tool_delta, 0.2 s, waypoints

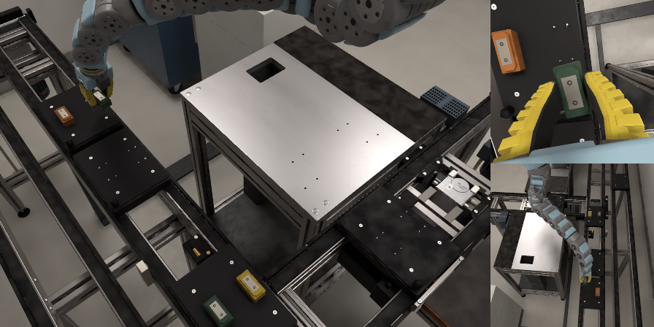R -424 841 892, -20 96 20, 71 0 71, 28. Base. Camera 1800, -1 79 61, 100 1 0

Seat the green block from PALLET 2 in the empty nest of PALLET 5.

R499500500499500501491 B524523469
